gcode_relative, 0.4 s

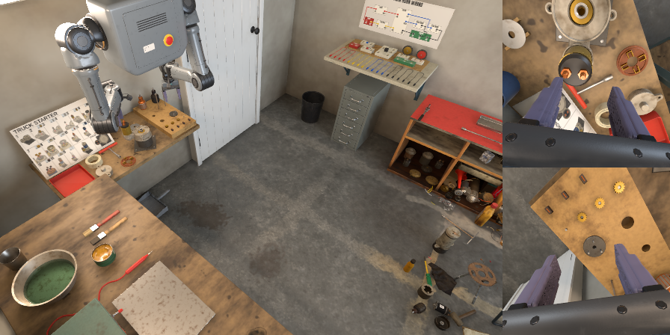R 286 -272 191, -1 0 -100, 47 88 0, 72. L 308 87 209, 1 0 -100, -77 64 0, 60. Base. Camera -1149 679 1266, 45 -54 -72, -76 -65 1

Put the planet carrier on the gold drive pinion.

T1 G91 G1 X27.1 Y-7.3 Z-65.2 A0.0 B-0.4 C16.5 S71.6
T2 G91 G1 X-25.6 Y75.6 Z30.1 A0.2 B0.1 C-10.1 S59.8
